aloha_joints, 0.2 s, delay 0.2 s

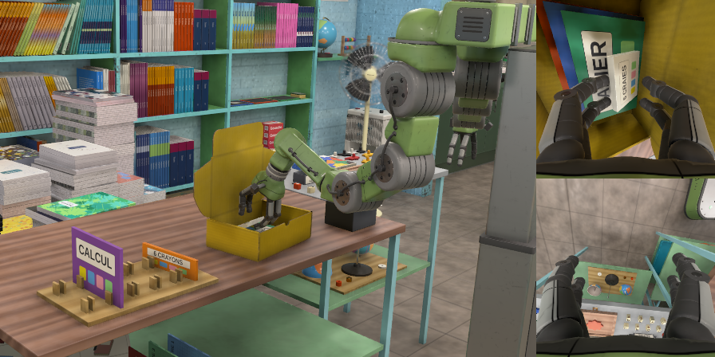R joints 72 65 -9 49 131 134 -31, 276 -784 162, 0 0 -100, 0 100 0, 126, tips 18 -74 147, 18 74 147, -18 74 147, -18 -74 147. L joints -27 8 37 61 139 98 -6, 613 -24 67, 44 -2 -90, 90 -4 44, 44, tips 18 30 147, 18 -30 147, -18 -30 147, -18 30 147. Torso joints 718. Base. Camera -445 1568 675, 52 -82 -25, -84 -55 4
[-0.471, 0.138, 0.653, 1.056, 2.434, 1.711, -0.106, 0.35, 0.018, 0.030, 0.147, 0.018, -0.030, 0.147, -0.018, -0.030, 0.147, -0.018, 0.030, 0.147, 1.251, 1.136, -0.156, 0.863, 2.278, 2.334, -0.543, 1.00, 0.018, -0.074, 0.147, 0.018, 0.074, 0.147, -0.018, 0.074, 0.147, -0.018, -0.074, 0.147, 0.718, 0.000, 0.000, 0.000]

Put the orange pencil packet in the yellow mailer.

[-0.473, 0.126, 0.661, 1.064, 2.429, 1.725, -0.111, 0.35, 0.018, 0.031, 0.147, 0.018, -0.030, 0.147, -0.018, -0.031, 0.147, -0.018, 0.031, 0.147, 1.251, 1.136, -0.156, 0.863, 2.278, 2.335, -0.544, 1.00, 0.018, -0.074, 0.147, 0.018, 0.074, 0.147, -0.018, 0.074, 0.147, -0.018, -0.074, 0.147, 0.718, 0.000, 0.000, 0.000]
